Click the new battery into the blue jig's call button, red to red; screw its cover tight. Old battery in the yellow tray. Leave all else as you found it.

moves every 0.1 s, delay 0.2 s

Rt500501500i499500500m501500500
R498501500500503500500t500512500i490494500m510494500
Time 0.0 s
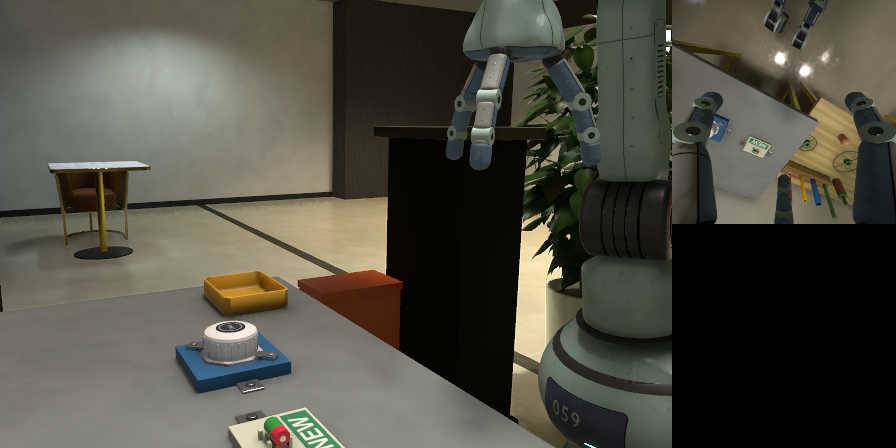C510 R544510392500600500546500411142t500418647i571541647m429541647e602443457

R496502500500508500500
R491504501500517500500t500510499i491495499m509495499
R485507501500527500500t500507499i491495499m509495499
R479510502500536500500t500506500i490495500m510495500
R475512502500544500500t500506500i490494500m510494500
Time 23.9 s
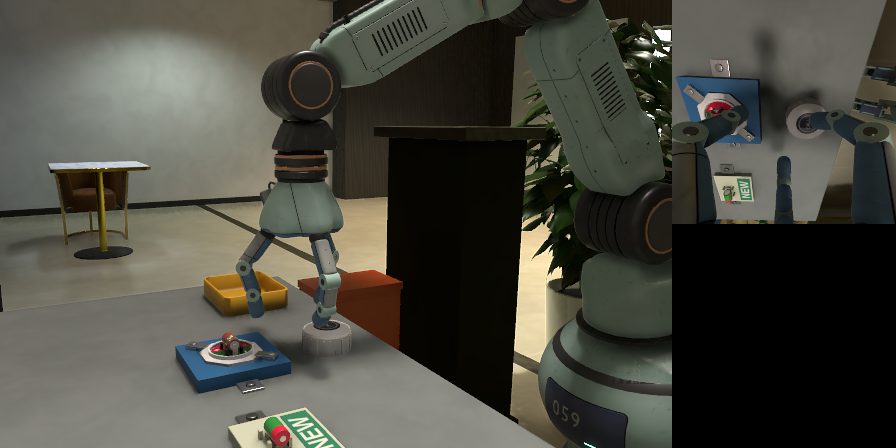C510 R491556409501600500600499501070t500449647i533520641m466520642e565458439

R494500496t500512489i492495498m509495497
R493500496t500512488i495497499m505497499
R493501496t500510492i496498500m504498500
R494501496500501500500t500508496i498499500
R494500496t500506499
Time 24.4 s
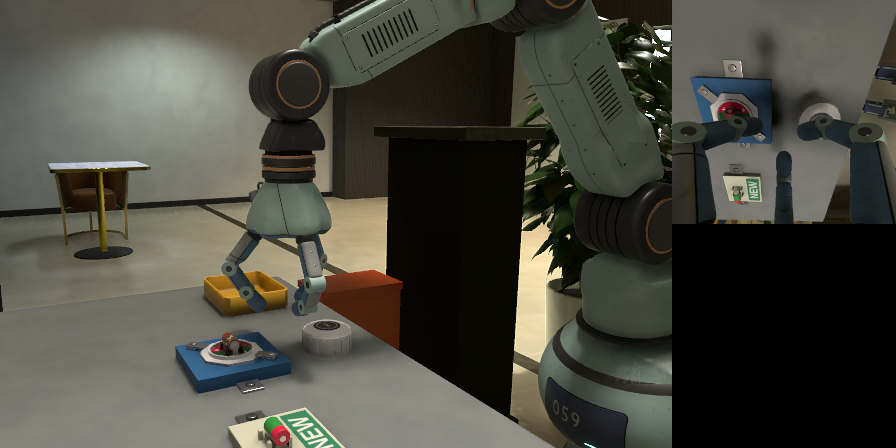C510 R487556407500600500600500500038t500468635i521512633m479512633e563460438

R494500496t500505500
R493501496t500497501i499499499m501499499
R494501496500501500500t500503500i499500500m500499500
R494501496
R494501496
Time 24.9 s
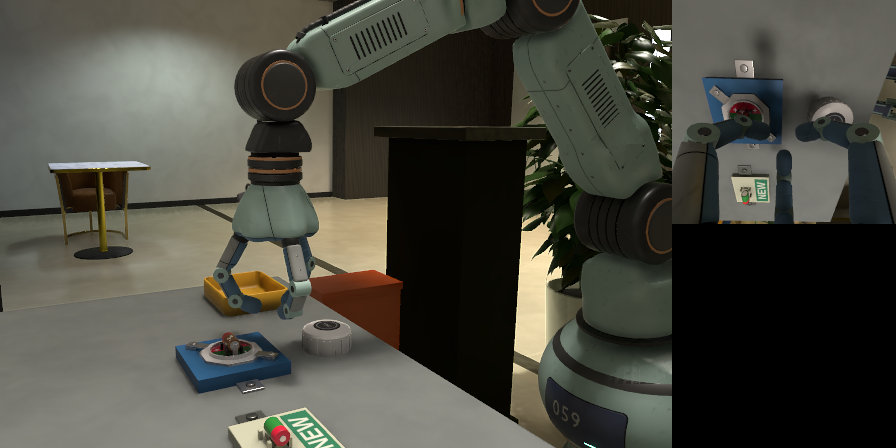C510 R484557405500600500600500499031t500474633i519511632m481511632e560462436

R493500496
R493501496
R494501496500501500500i501500500
R494501496
R494501496
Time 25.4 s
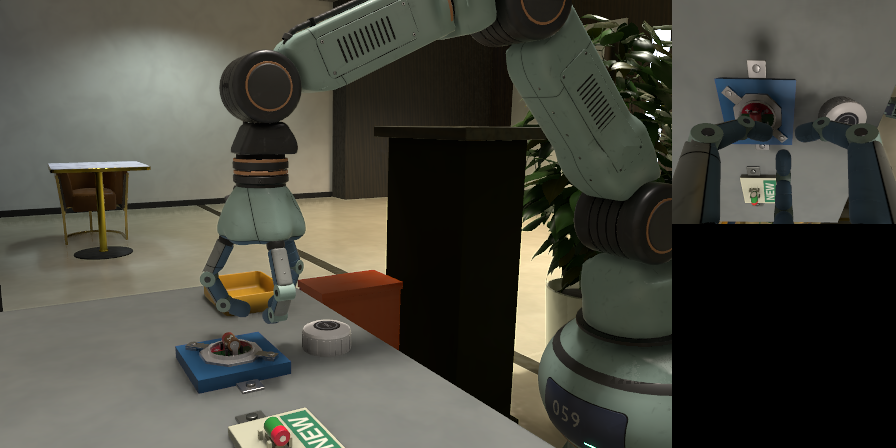C510 R480557403500600500600500498028t500478633i519511633m480511633e557465435

R494501496
R494501496
R494502496500501500500
R494503496
R494502496
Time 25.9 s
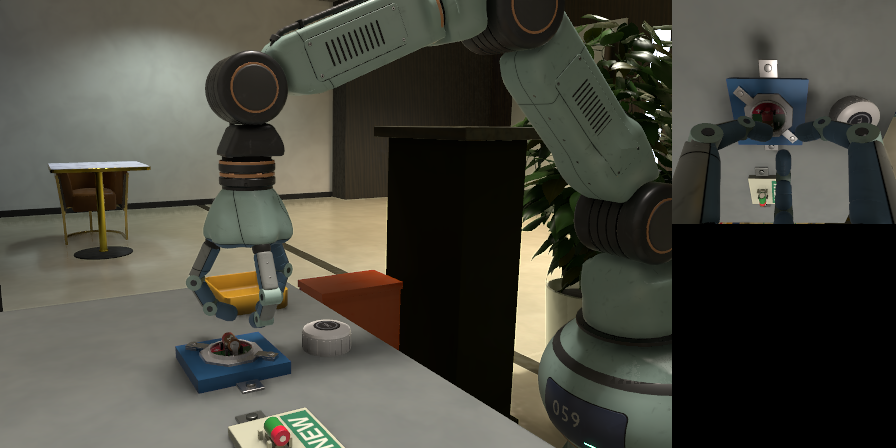C510 R477558401500600501600500497029t500478633i519511633m480511633e554467433

R494502496
R494503496
R495504496500501500500
R496505497
R497508499
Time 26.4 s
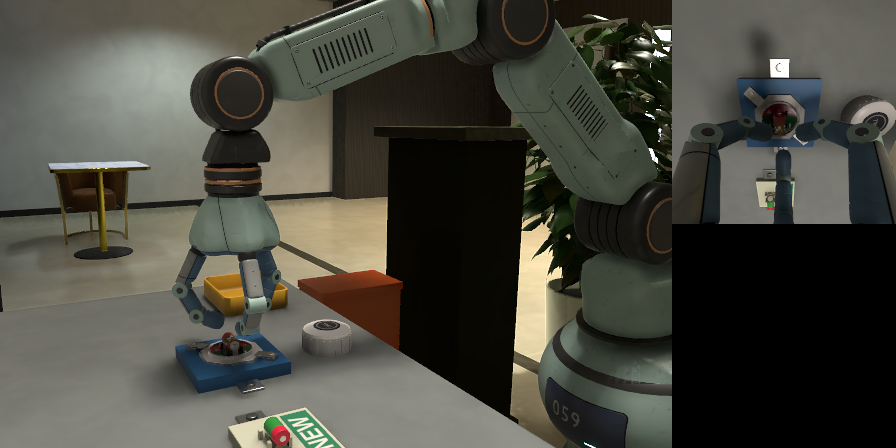C510 R474559399500600501600500496029t500478633i519511633m480511633e551471432

R499512500
R500512500
R500509499
R500506500
hold
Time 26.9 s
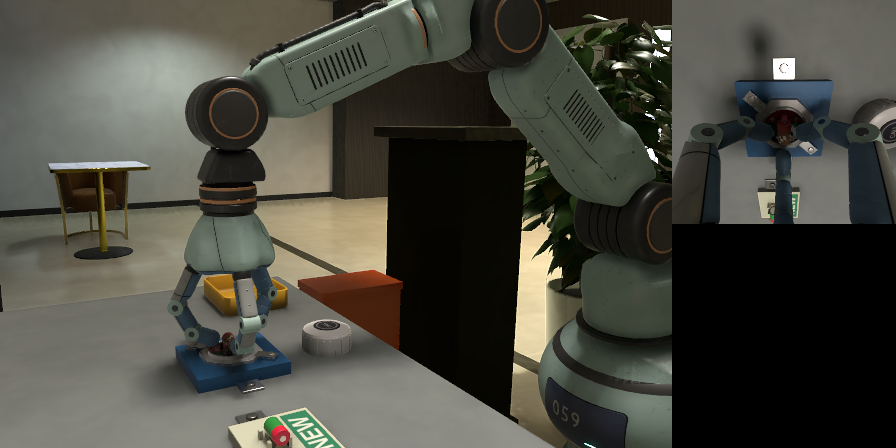C510 R473564398500600501600500495029t500478633i519511633m480511633e549473431

hold
Rt500505500i496497500m505498500
hold
Rt500505500i496497500m505498500
Rt500504500i495498500m505497500
Rt500504500i495498500m505497500
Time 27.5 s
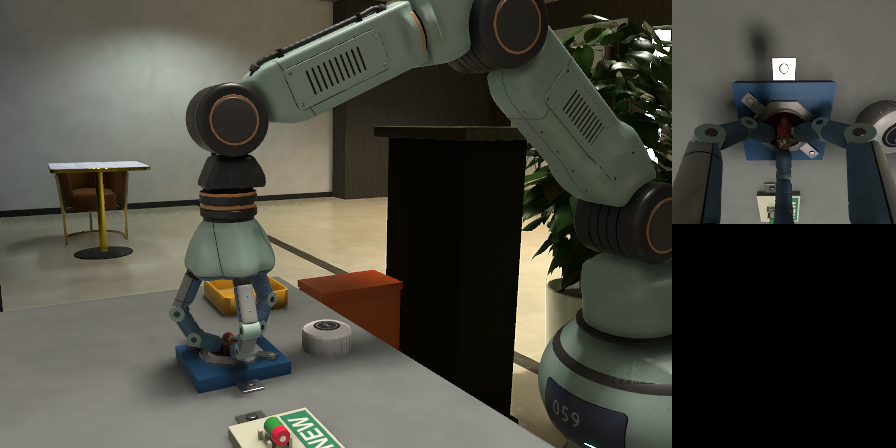C510 R473565398500600501600500495022t500481633i517509633m484509633e548473431

Rt500504500i499500500m505497500
Rt500499499m505497499
Rt500505496i492495494m507496494
Rt500510493i485491489m513493489
Rt500512492i483490487m514492487
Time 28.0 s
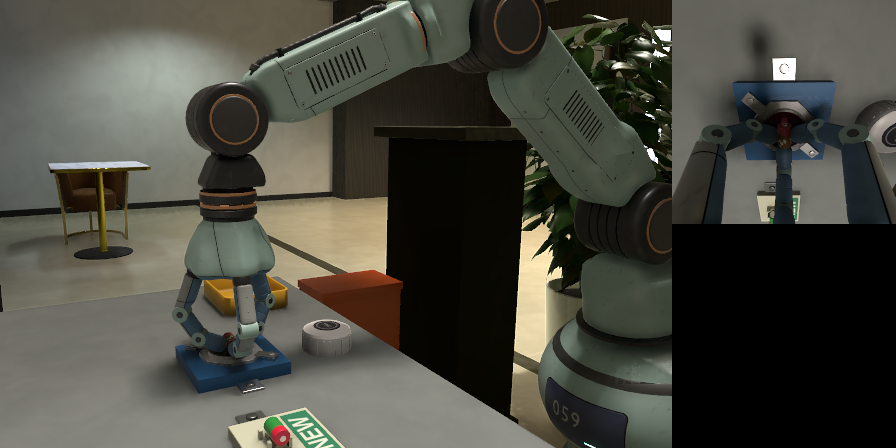C510 R473565398500600501600500495014t500485633i514509633m489506634e548473431

Rt500510493i486491489m513493489
Rt500510493i485490488m513492488
Rt500512492i483489486m515491486
Ri482488485m516490485
Rt500514490i481487483m518490483
hold
R499499502
R498498503
R498497503
R499495503
R499494503
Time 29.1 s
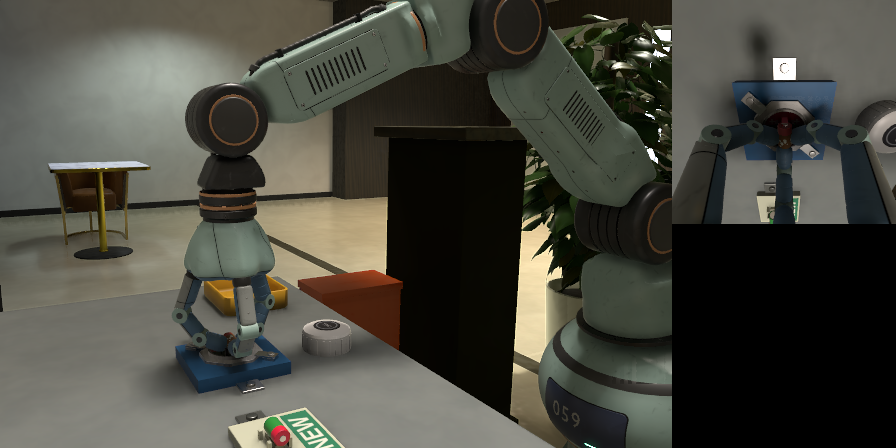C510 R473565398500600501600500496011t500487632i512508632m490506632e548474431

R499492503
R499491503
R498489503
R498488502
R499491503t500512491i485485484
R500493500t500510493i488485488m506496495
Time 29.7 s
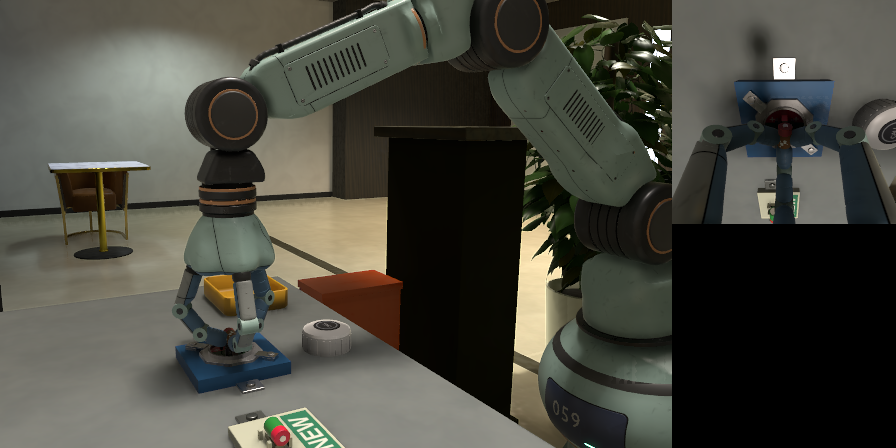C510 R473563398500600501600500495008t500488631i510509632m491506632e549473431

R500492499t500511494i486489489m508495495
Rt500513492i484488487m509495493
Rt500502503i499496503m498501507
R500500500t500503502
Rt500504501i498495501
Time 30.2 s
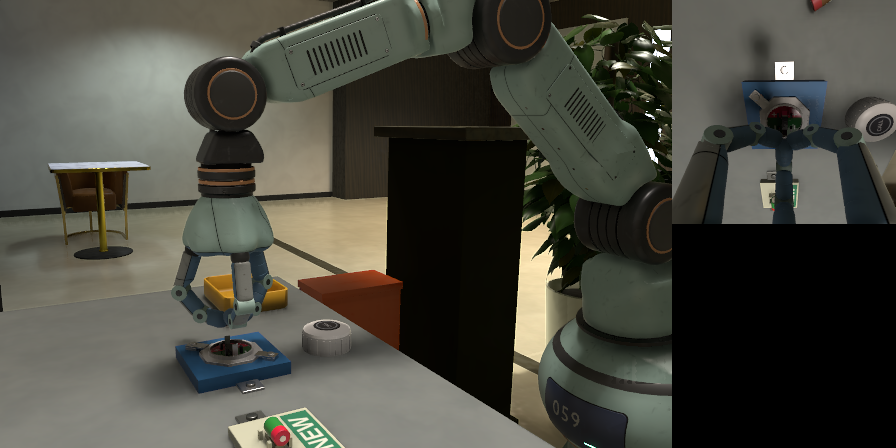C510 R472559399500600501600500495000t500490630i507508631m499501626e549472431

Rt500507498i495494498
R500499501t500504497i496496496m501499499
Rt500504496i495496495m503498498
Rt500504497i495496496
hold
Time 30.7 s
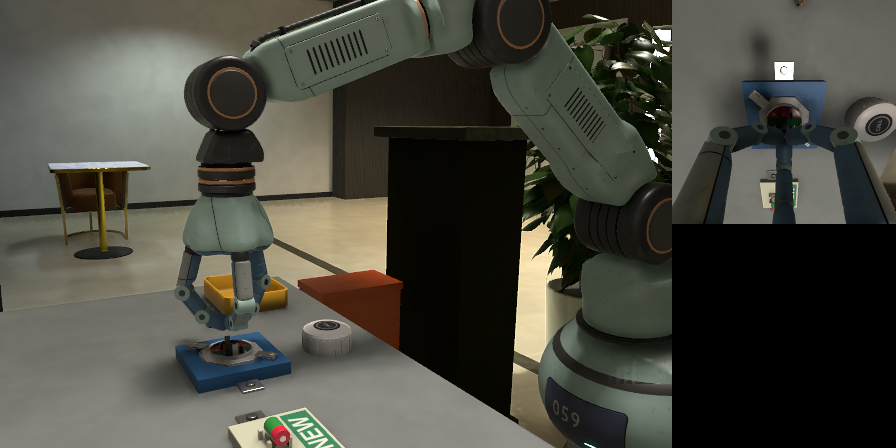C510 R472559399500600501600500495000t500491634i508505634m496502632e550472432

R500497501t500503498i496498498m501499499
R499493502500502500500t500496498i502502498m494503500
R497490508500507500500t500490499i509506499m487507500
R493488517500514500500t500489500i510506499m486508501
R489489526500521500500t500492500
R486492534500528500500
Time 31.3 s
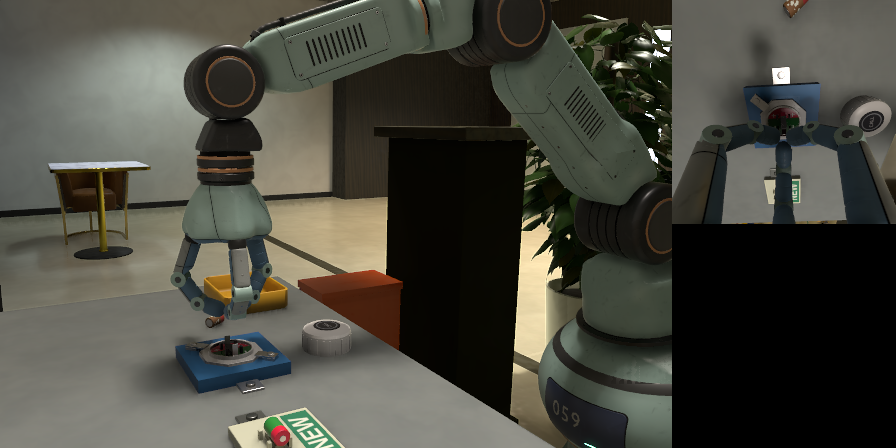C510 R471556401500600501599500488012t500484633i512507632m489506632e550471432

R484497539500532500500
R484503540500533500500
R485510538500531500500
R486516534500527501500
R490519525500520501500
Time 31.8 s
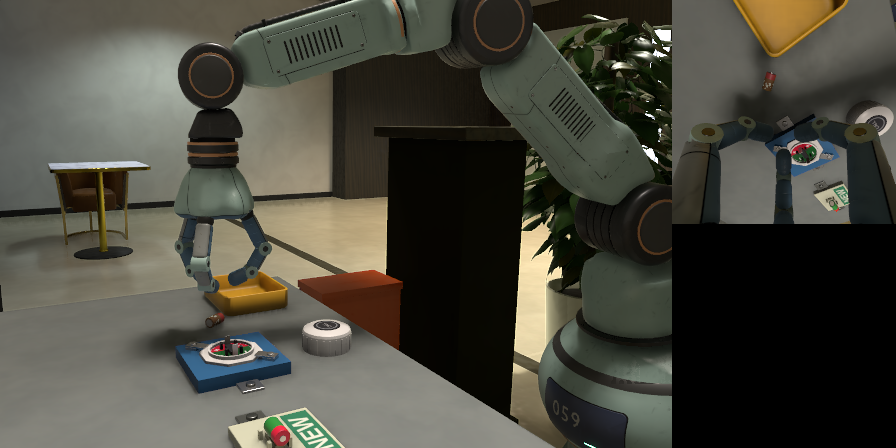C510 R464554421500600500578500437026t500479633i518510632m481510633e547471440

R494520515500512500500
R497516507500506500500
R499510502
R500505500
hold
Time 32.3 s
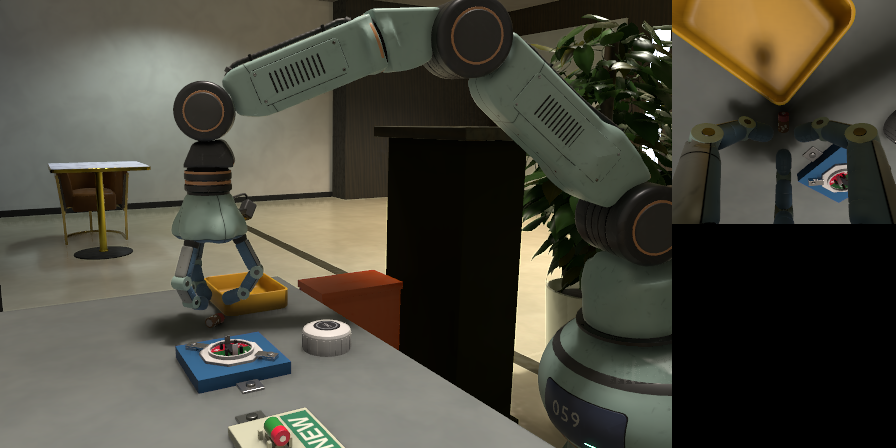C510 R460563431500600499558499418027t500479633i518510632m481510633e543475444

hold
R500500499
R500503498500501500500
R499508498500503500500
R499511498
R499512499500501500500
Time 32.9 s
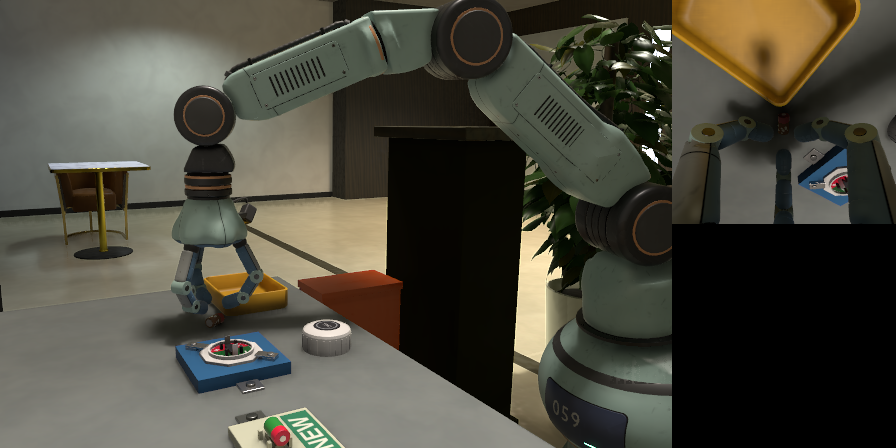C510 R460565431500600500557500418027t500479633i518510632m481510633e542475444

R499510500
R500506500
hold
hold
R499500500t500506500i495497500m506497500
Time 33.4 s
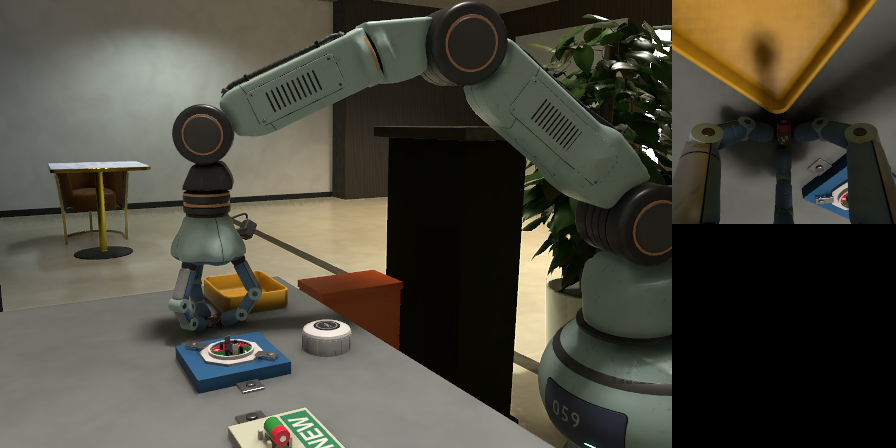C510 R460570430500600500555500417027t500479633i518510632m481510633e541477443

Ri491495500m509495500
Rt500505500i496498500m505497500
Rt500504500i495498500m505497499
Rt500500499i499499499m502499498
Rt500502498i496497497m504498497
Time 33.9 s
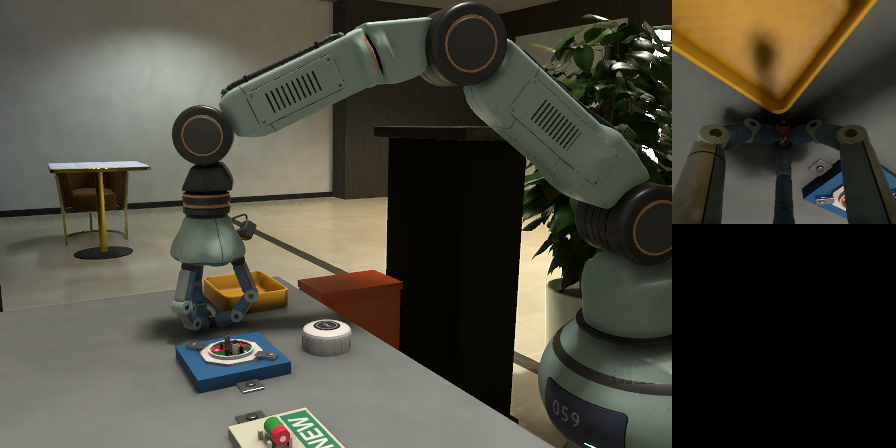C510 R459570430500600500555500417014t500484633i513508633m488507633e541477443

Rt500504496i493495494m506497495
hold
Rt500505497i493494495m505497497
Rt500504499i496495497m502499500
Rt500504498
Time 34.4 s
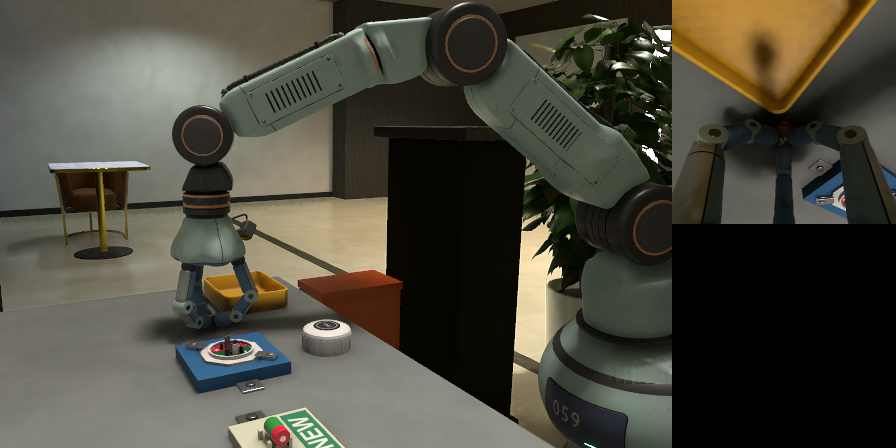C510 R459570430500600500555500417010t500484632i511508632m491505630e541477443

hold
Rm502499499
Ri495494496
R500496500m503498498
R501491500i495493495
R501486500t500505497
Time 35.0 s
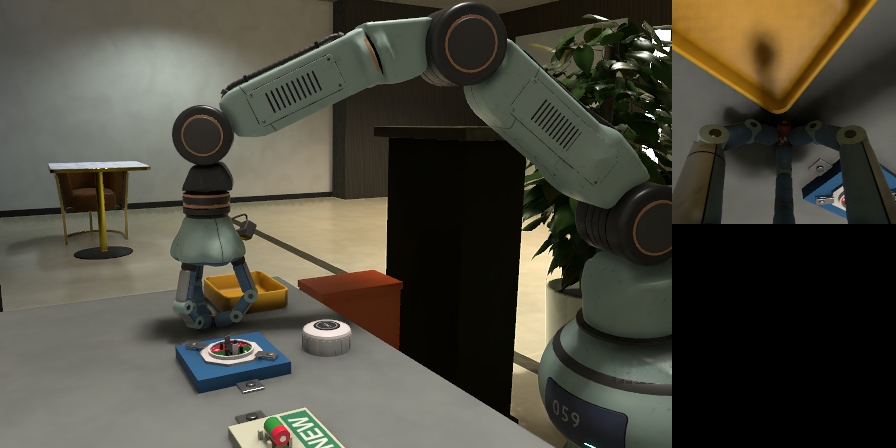C510 R459570430500600500555500417010t500485633i511508633m492505631e541477443

R500482500
R500480502500501500500
R501480505500503500500
R505480516499510501500
R508481528498517501500
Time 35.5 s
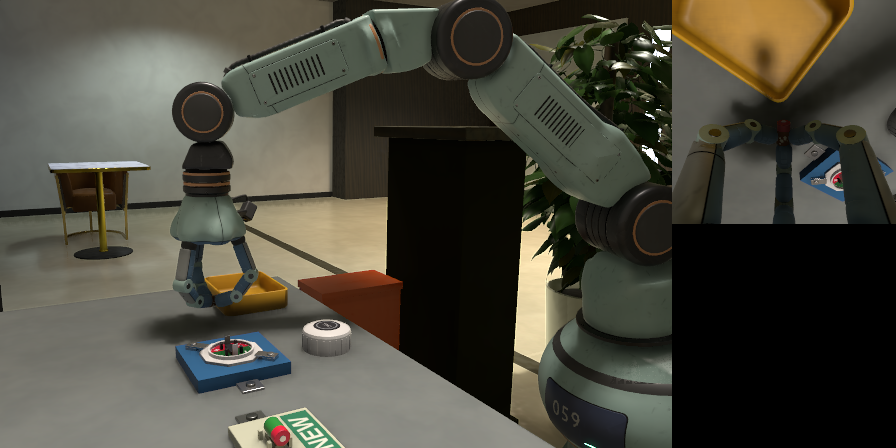C510 R460562431500600500555500416010t500484633i512507633m492505631e543475444

R511487539497523502500
R512495543497526502500
R512502542497525502500
R511507539498523503500
R509512530499518502500
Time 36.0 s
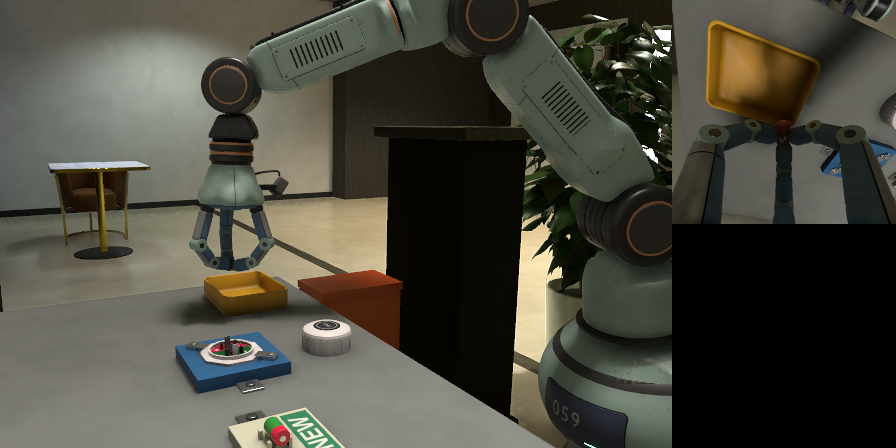C510 R464554446496600496524497403010t500484633i512507633m492505631e551466451

R506514519499512501500
R502512510500506501500
R500508504i495492495m501499499
R500504500
hold
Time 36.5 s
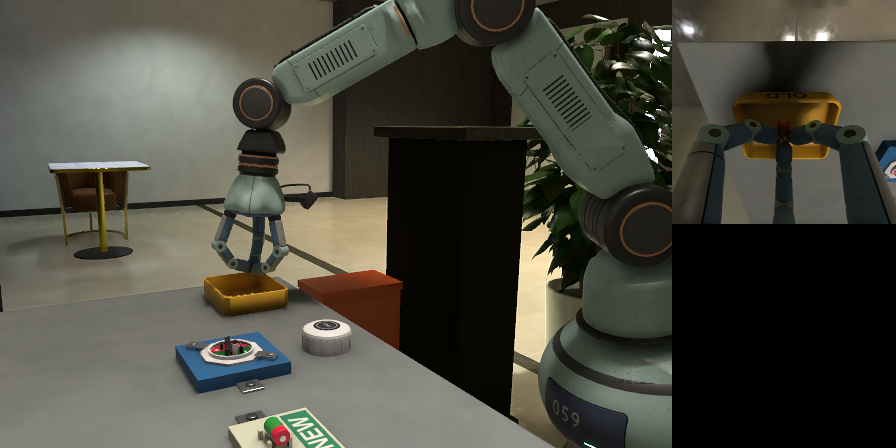C510 R468560460491599495495495400010t500484633i512507633m492505631e554463456

hold
hold
R500504498
R500509496
R500514497
R500516499
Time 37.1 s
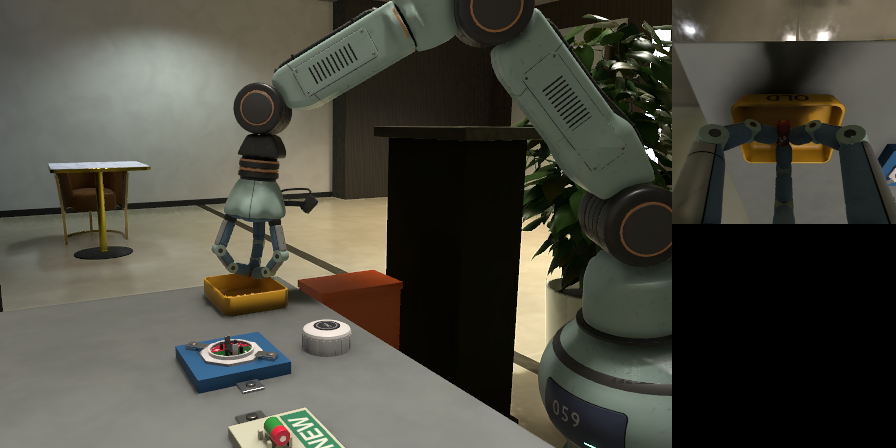C510 R468562460491599496495495400010t500484633i512507633m492505631e554463455

R500513500
R500507500t500504497i496494496m501499500
R500504500t500501499i499498499m501500500
Rt500499500i501501500m499501500
Rt500497500i503502500m497502499
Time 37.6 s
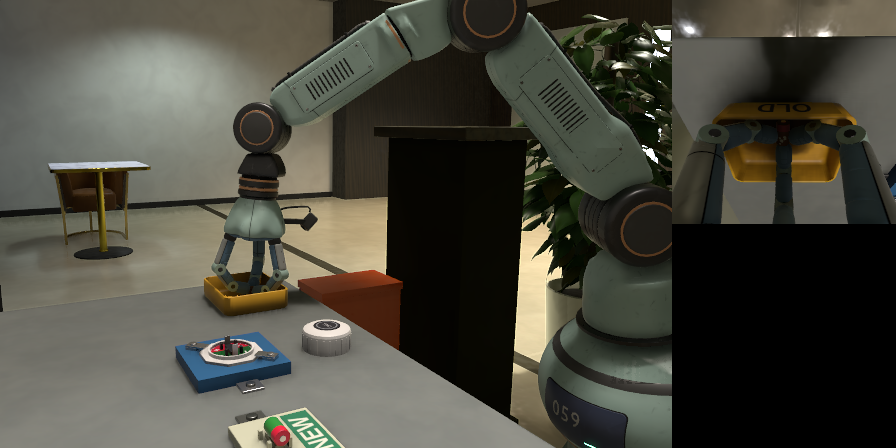C510 R468568459491599496495495400010t500484633i512507633m492505631e551465455

Rt500495500i504503500m496502499
hold
Rt500499500i503501500m495503501
Rm496503502
Ri501500500m496502502
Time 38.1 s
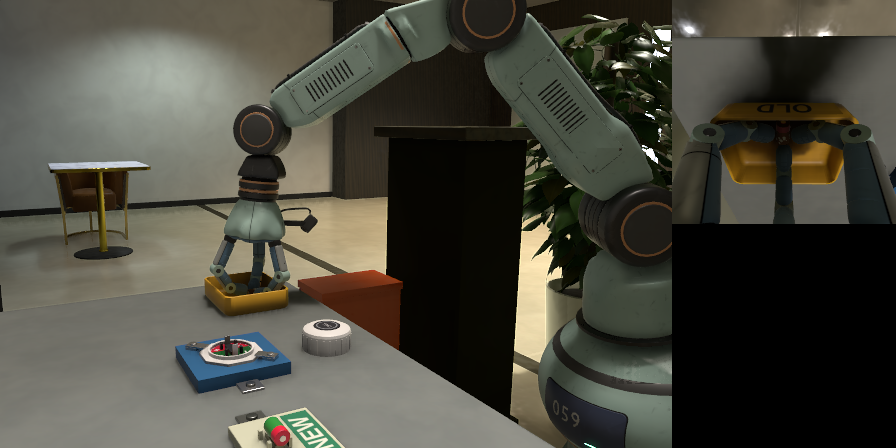C510 R468569459491599496495495400019t500480633i515509633m488507630e551465455

Rt500501500
hold
hold
R500495500
R500489500
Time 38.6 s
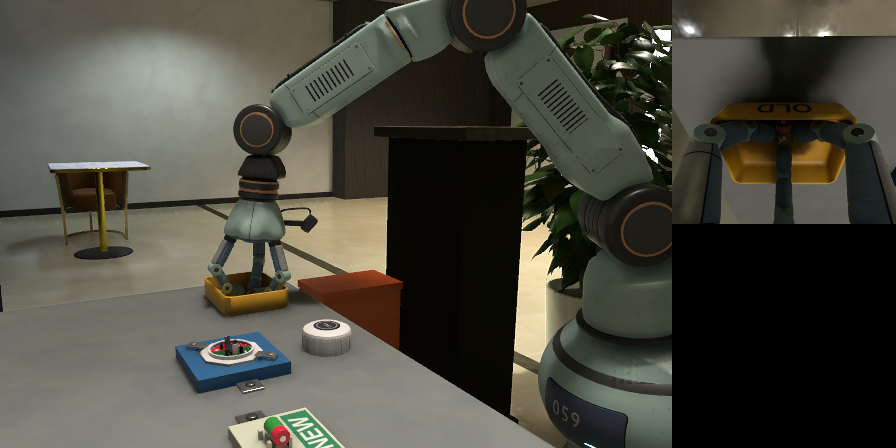C510 R468569459491599496495495400022t500481633i517510633m484509632e551465455

R500484500
R501482498500501500500t500498500i502501500m498501500
R503482489500505499500
R505483478500510499500m498501500
R507487465500516499500
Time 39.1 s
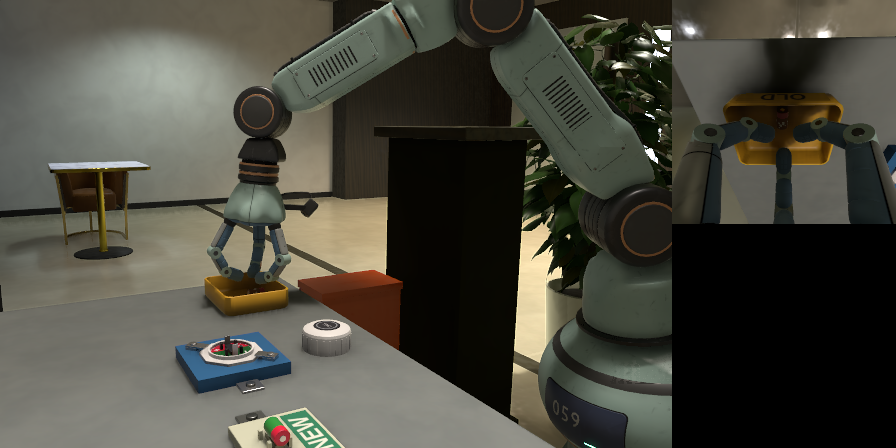C510 R469561458491599496494495400024t500480633i518510633m483510632e554463455

R510490454500520499500
R511493449500522499500
R511494449500523498500
R510496448500523498500
R510497449500523498500
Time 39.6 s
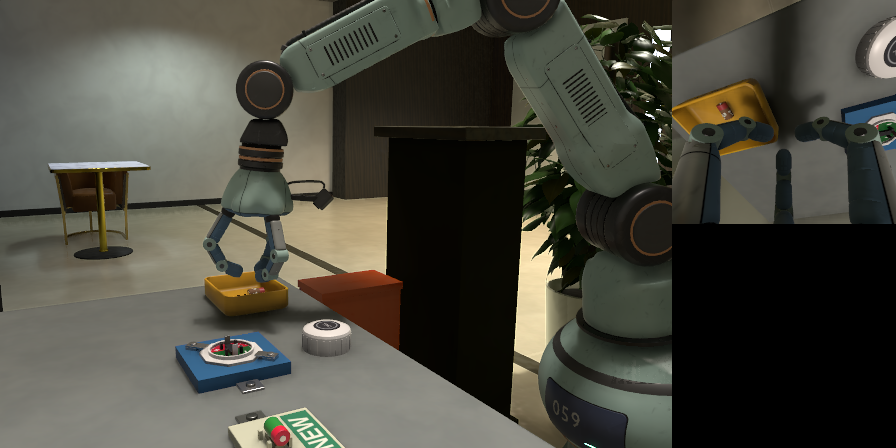C510 R473555436492600499460496408027t500479633i519511633m481510632e559460448

R511498448499524498500
R511499448499523499500
R511500448499523499500
R510500448499523499500
R510501449498523499500
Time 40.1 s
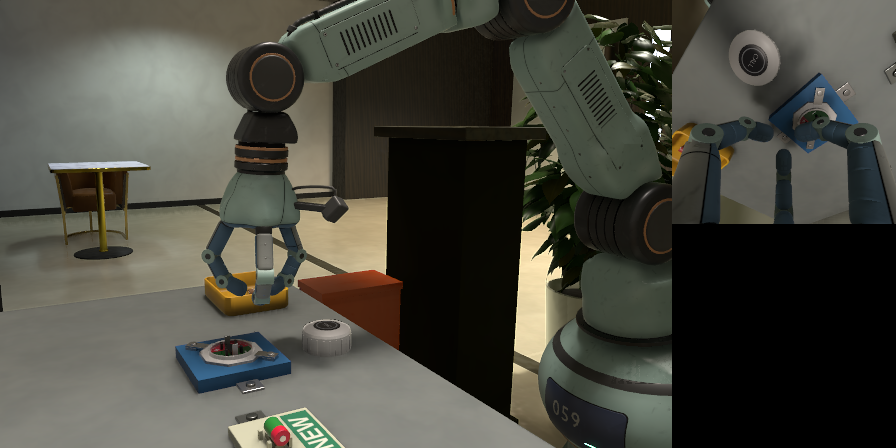C510 R478554407495600502425498434027t500479633i519511633m481510632e559462438

R510503449498524498500
R511504449498524498500
R510504449498523499500
R510505449498522499500
R510508454499521499500
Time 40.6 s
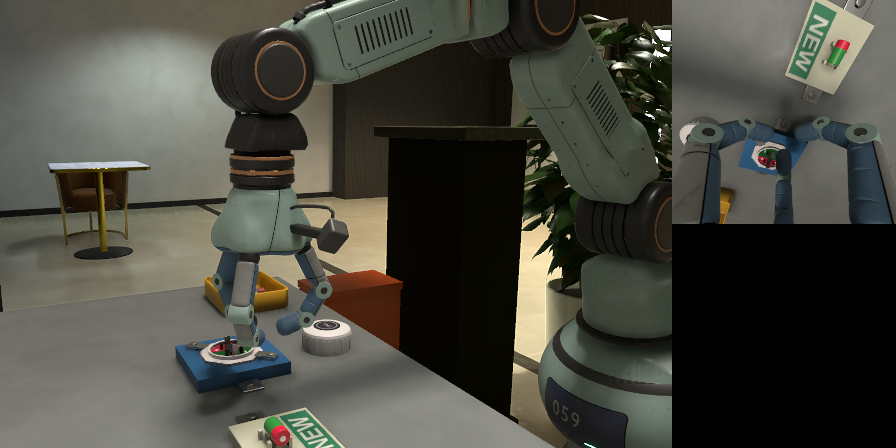C510 R484555379499600502404499472027t500479633i519511633m481510632e556469426

R508510463499517500500
R506510472499512500500
R503509485499507500500
R501507495
R500504500
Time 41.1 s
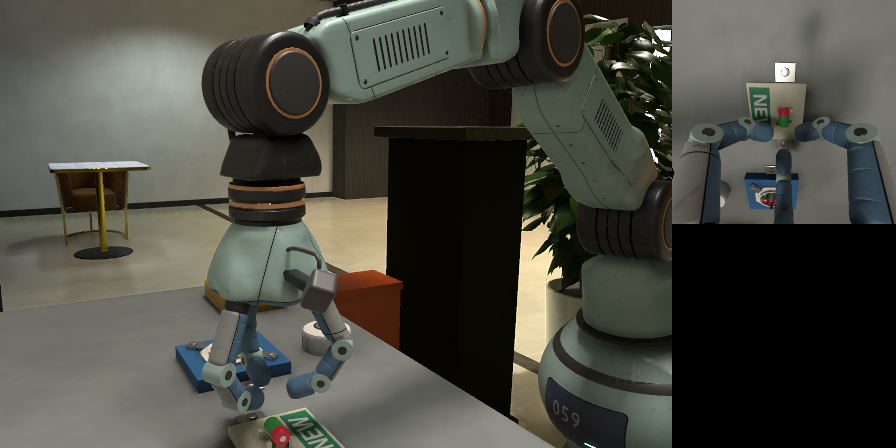C510 R488560358500600501400500503027t500479633i519511633m481510632e553479414

R499501500
R499500500
hold
hold
R501503501
R501507502
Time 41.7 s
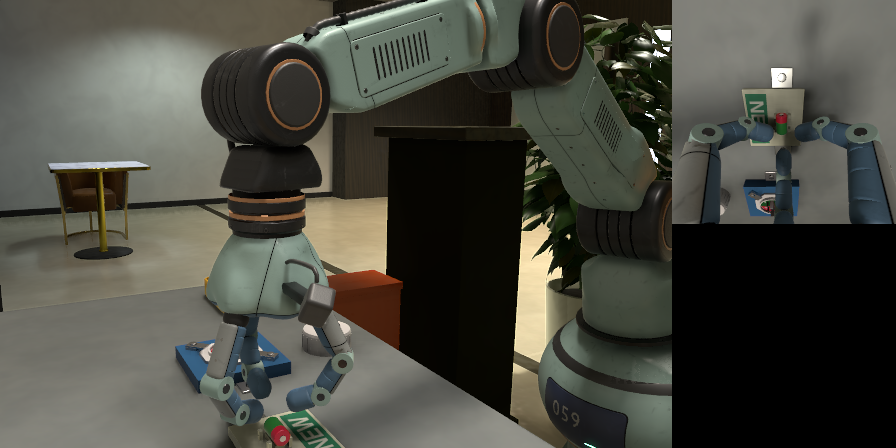C510 R488561358500600501400500505027t500479633i519511633m481510632e553480413

R501510502
R501512501
R500509500
R500505501
R500502501
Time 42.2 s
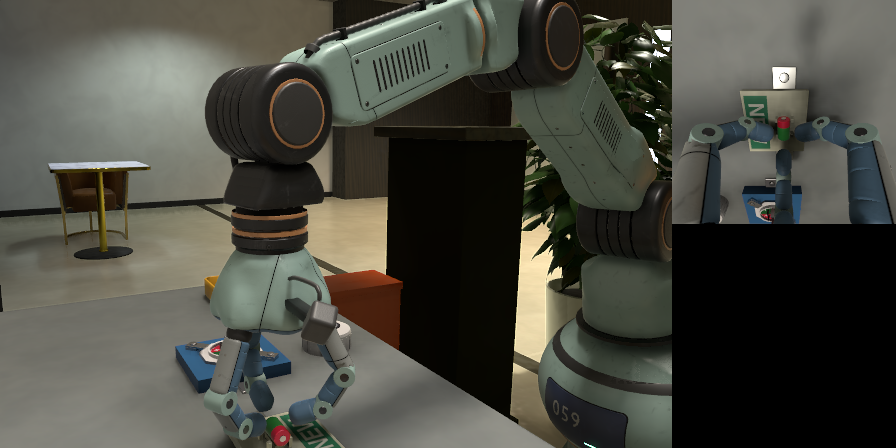C510 R488565358500600500400500504027t500479633i519511633m481510632e553480413

hold
Rt500506500i495497500m505497500
Ri491495500m509495500
Ri495497500m506497500
Rt500504500i495497500m505498500
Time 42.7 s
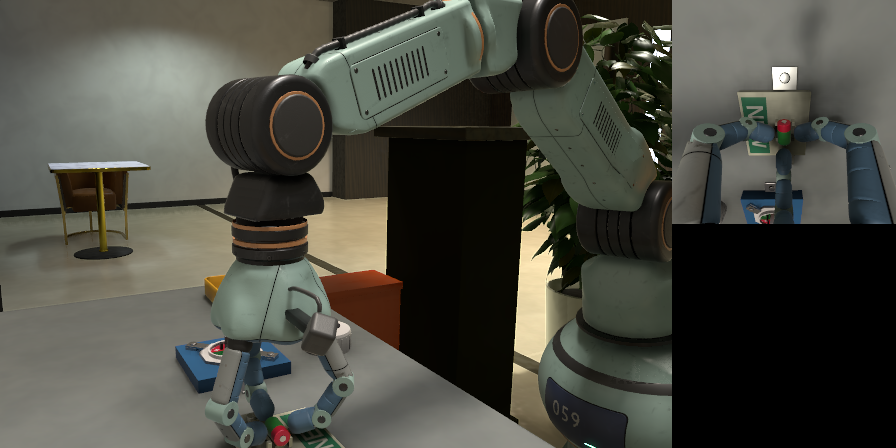C510 R488567358500600500400500504022t500482633i517510633m483509633e553480413

R500501500t500499499i498499498m501500499
Rt500501498i496497497m503498498
Rt500503497i493495495m505497496
hold
Ri494496496
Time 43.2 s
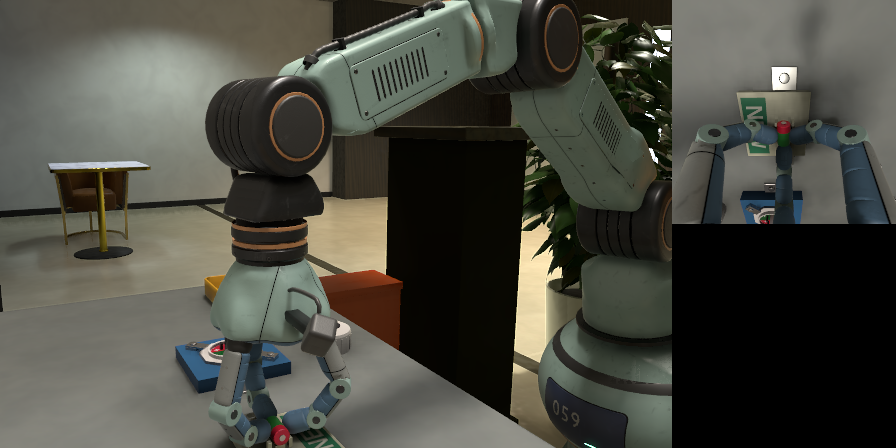C510 R488567358500600500400500504012t500484632i512508633m490506632e552481413

Ri496496497m501500500
hold
hold
R500495500
R500490500500499500500
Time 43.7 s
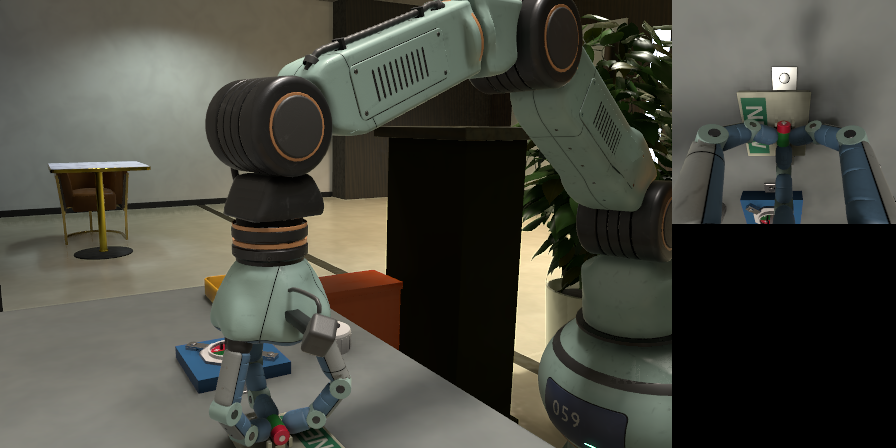C510 R488567358500600500400500504011t500484632i511508633m491505631e552481413

R499485503500494500500
R498483506500486500500t500503498i497495497
R495483512500473500500
R493486517501462501500
R492491520501456501500t500504498i496494496m502499499
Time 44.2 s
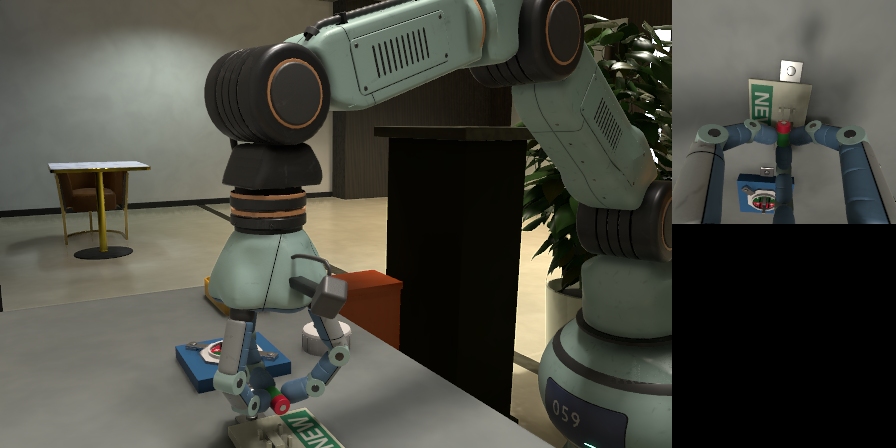C510 R488560360500600500401500488011t500484632i511508633m491505631e553479414

R492493520501452501500m503498498
R492495521501450501500t500505497i495493495
R492496521501451501500
R492497521500452501500
R491498521500451501500
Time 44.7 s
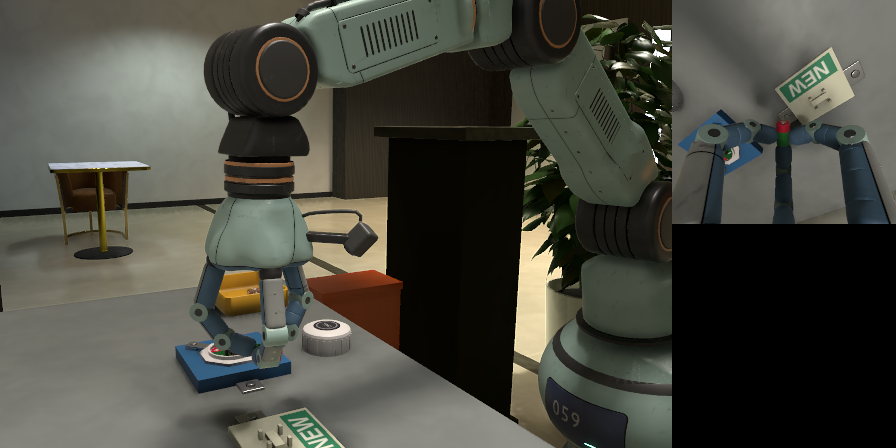C510 R483555371497600500445499417010t500484632i512507633m491504630e554473420

R491499521500451501500
R492500521500451501500
R492500521499451501500
R491501520499451501500
R491503521499451501500
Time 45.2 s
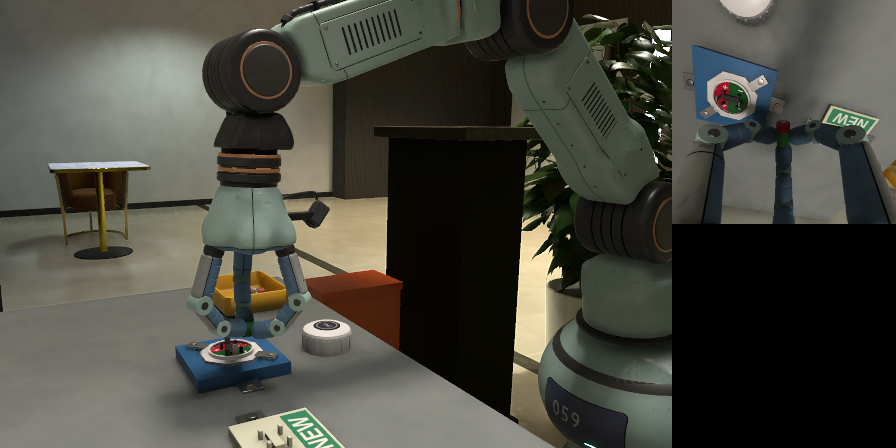C510 R479555383497600496533498406010t500484632i512507633m491504630e554470427

R491504521499451500500
R492504520499454500500
R493506517499459500500
R494507513500468500500
R496509509500478500500t500506496i495492495m502499499
